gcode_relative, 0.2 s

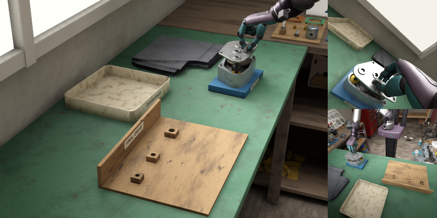R 509 -169 145, 21 2 -98, 97 12 21, 5, tips 15 38 125, 21 58 125, 4 57 126, -10 40 66, -22 39 59. Camera -77 1358 770, 45 -76 -47, -86 -51 1

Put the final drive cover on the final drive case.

G91 G1 X0.1 Y0.5 Z-13.0 A0.0 B0.0 C0.0 S0.0
